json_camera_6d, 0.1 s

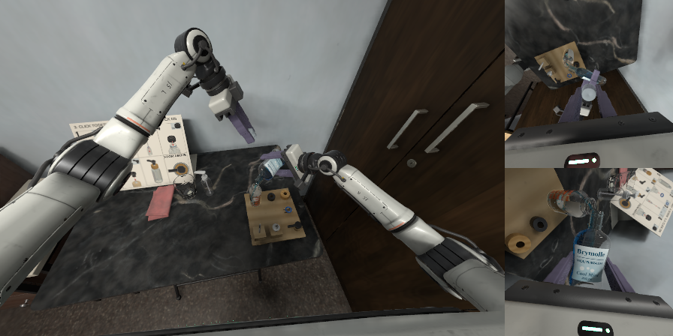R 68 -14 676, -59 0 81, -53 -76 -38, 70. L -8 -106 534, 45 56 69, 2 -78 62, 33. Base. Head -4 48. Camera 1349, 0 -67 -74
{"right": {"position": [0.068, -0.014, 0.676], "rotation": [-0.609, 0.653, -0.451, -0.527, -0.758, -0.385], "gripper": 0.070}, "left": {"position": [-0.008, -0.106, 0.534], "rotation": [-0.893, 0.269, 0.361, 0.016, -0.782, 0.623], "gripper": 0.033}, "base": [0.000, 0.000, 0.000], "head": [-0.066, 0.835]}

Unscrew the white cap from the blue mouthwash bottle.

{"right": {"position": [0.068, -0.014, 0.675], "rotation": [-0.609, 0.655, -0.448, -0.528, -0.756, -0.388], "gripper": 0.063}, "left": {"position": [-0.008, -0.106, 0.534], "rotation": [-0.893, 0.269, 0.361, 0.016, -0.783, 0.622], "gripper": 0.028}, "base": [0.000, 0.000, 0.000], "head": [-0.066, 0.834]}
